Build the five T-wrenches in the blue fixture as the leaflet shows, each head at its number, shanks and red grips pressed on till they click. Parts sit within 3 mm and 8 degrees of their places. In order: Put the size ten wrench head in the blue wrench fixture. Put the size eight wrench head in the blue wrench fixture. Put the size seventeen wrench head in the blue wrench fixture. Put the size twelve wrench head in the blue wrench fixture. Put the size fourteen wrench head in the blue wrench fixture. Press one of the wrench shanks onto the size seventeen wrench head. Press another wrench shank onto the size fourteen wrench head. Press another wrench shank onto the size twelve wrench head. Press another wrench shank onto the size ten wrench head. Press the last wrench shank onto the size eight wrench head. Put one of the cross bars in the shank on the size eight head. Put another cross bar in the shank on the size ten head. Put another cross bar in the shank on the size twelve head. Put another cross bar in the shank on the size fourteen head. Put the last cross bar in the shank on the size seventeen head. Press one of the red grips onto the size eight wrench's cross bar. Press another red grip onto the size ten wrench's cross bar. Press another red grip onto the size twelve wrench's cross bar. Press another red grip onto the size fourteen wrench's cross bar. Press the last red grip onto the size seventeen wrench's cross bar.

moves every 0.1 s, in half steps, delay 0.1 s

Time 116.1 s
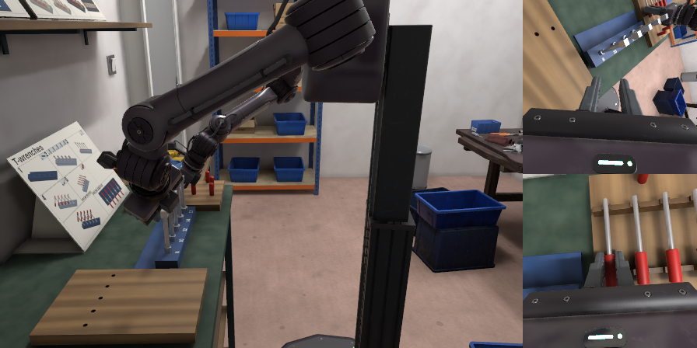C520 R427635562443582499499500600014e522554616 L451592445490569571552442563027e525502390

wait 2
R510470502
R522442499498498501500
R548434489494498501500e527484534
R573442477489500501500e539486537
R591452469485500500500e547490536
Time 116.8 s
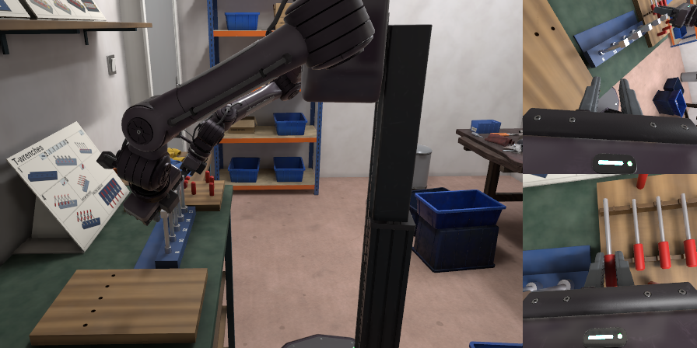C520 R437622559442582495499505600015e528551623 L450592445490569571552442563027e525502390

R598464464482500499500e551492534
R599468461482500499500e549488530
R600468459482500499500e546486527
R594470450483500501500e537490518
R583474437485500500500e524502504
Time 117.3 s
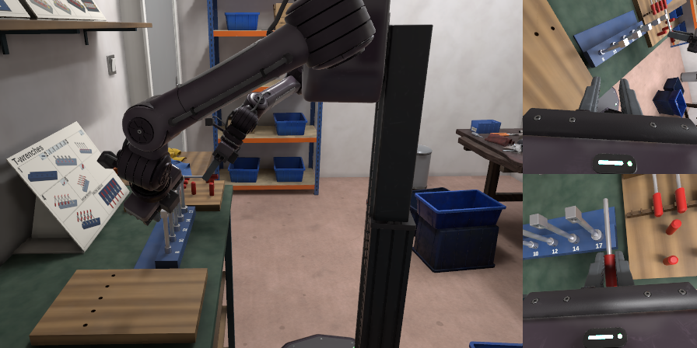C520 R464612548443580482499521598015e542547632 L451592445490569571552442563027e525502390

R564482418485500500500e501522482
R541490402487500500500e479540459
R520496394489500501500e464548440
R507500391491500500500e454548429
R503502391491500500500
